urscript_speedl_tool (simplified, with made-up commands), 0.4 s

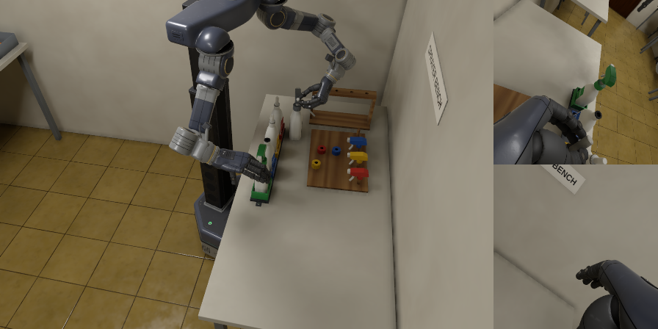R -12 919 860, 41 91 -7, 89 -42 -16, 96, tips 15 -12 123, 21 106 124, 4 106 125, -13 107 122, -28 104 102. L 200 1008 1377, -87 48 12, -11 -44 89, 9, tips 15 -33 125, 24 -58 126, 6 -58 126, -10 -42 56, -22 -42 51. Base. Camera 1331, -2 71 71, 100 3 0

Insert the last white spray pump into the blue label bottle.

right: speedl(in_tool([-0.001, 0.000, 0.000, 0.00, 0.00, 0.00]), a=5)
right: rq_move(0)
right: set_thumb([0.000, 0.000, 0.000])
right: set_index([0.000, 0.000, 0.000])
right: set_middle([0.000, 0.000, 0.000])
right: set_ring([0.000, 0.000, 0.000])
right: set_little([0.000, 0.000, 0.000])
left: speedl(in_tool([0.140, -0.035, 0.059, -0.43, 0.31, 0.48]), a=5)
left: rq_move(255)
left: set_thumb([0.000, 0.000, 0.000])
left: set_index([0.000, 0.000, 0.000])
left: set_middle([0.000, 0.000, 0.000])
left: set_ring([0.000, 0.000, 0.000])
left: set_little([0.000, 0.000, 0.000])
set_base([0.000, 0.000, 0.000])
